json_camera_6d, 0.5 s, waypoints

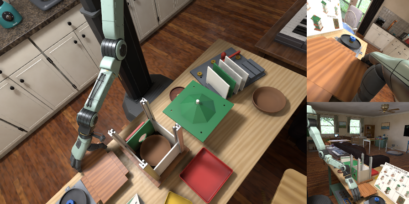R -311 289 943, 23 57 79, -72 65 -25, 115, tips 20 -24 141, 28 137 142, 5 131 145, -16 135 140. Base. Camera 915, -18 -50 -85
{"arm": {"position": [-0.311, 0.289, 0.943], "rotation": [0.655, 0.513, -0.555, -0.720, 0.646, -0.253], "gripper": 0.115, "thumb": [0.020, -0.024, 0.141], "index": [0.028, 0.137, 0.142], "middle": [0.005, 0.131, 0.145], "ring": [-0.016, 0.135, 0.140]}, "base": [0.000, 0.000, 0.000]}

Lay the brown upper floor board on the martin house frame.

{"arm": {"position": [-0.313, 0.275, 0.922], "rotation": [0.631, 0.456, -0.627, -0.724, 0.637, -0.265], "gripper": 0.115, "thumb": [0.017, -0.005, 0.146], "index": [0.027, 0.115, 0.149], "middle": [0.006, 0.124, 0.146], "ring": [-0.016, 0.128, 0.142]}, "base": [0.000, 0.000, 0.000]}
